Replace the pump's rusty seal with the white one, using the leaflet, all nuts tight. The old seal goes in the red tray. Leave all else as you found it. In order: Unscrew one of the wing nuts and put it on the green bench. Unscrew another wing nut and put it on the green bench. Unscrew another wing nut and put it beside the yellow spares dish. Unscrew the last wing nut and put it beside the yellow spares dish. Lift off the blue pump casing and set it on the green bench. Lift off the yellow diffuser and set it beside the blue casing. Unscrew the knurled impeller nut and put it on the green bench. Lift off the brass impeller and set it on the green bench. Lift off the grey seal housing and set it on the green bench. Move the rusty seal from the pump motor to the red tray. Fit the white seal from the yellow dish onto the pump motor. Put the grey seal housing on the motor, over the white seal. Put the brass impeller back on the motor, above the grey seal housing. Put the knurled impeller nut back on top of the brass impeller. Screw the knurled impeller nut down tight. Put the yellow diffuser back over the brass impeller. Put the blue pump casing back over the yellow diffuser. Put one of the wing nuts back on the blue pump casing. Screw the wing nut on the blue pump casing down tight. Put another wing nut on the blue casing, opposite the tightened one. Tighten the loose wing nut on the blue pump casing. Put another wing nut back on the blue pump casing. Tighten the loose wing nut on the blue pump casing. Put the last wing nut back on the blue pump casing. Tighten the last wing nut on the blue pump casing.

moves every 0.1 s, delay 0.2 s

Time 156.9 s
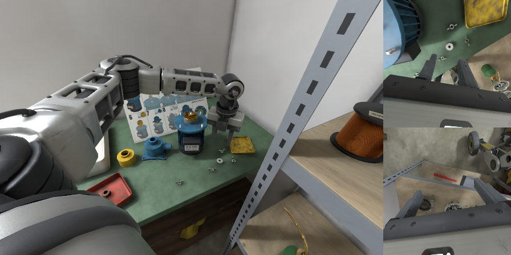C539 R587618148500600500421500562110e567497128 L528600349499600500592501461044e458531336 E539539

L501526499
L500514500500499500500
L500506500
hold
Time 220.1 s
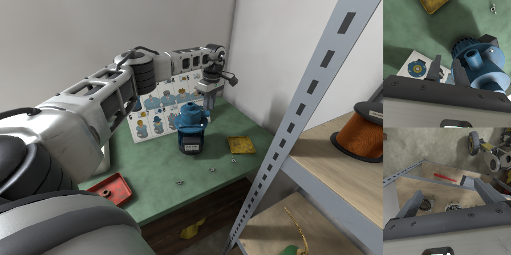C539 R587618148500600500421500562110e567496128 L518584384497600496432495427027e468528335 E539539

L487501508
hold
L497500503500500500490
L499500502
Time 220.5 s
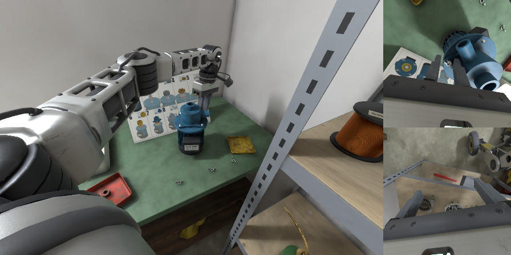C539 R587618149500600500421500562110e567496129 L511585383490599489433485428027e469529335 E539539

hold
hold
L500500500501500500500
L498499498
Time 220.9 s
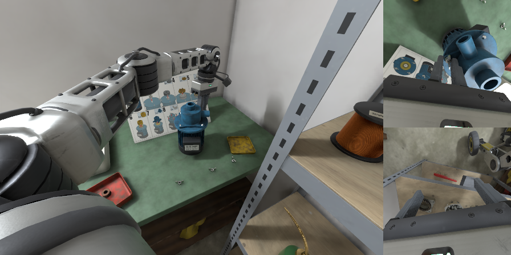C539 R587618148500600500421500562110e567496129 L510585384490599488433484428017e470529335 E539539

L497499497500500500492
hold
hold
hold
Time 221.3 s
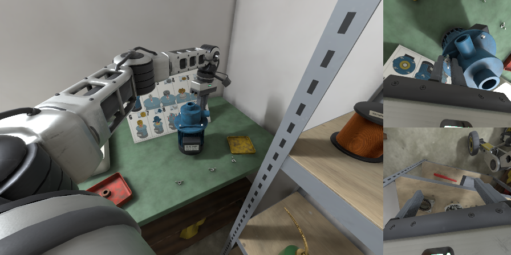C539 R587618148500600500421500562110e567496128 L509585383490599489433485427017e467528335 E539539

L501500500504500497500
L501500500509500492500
L500499500510500490495
L499499500505500494492
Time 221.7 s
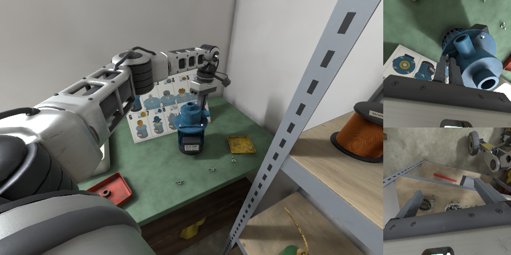C539 R587618148500600500421500562110e567496128 L509585383491599491433487427008e465528336 E539539

hold
hold
L500499500500510500500
L500499500500528500500
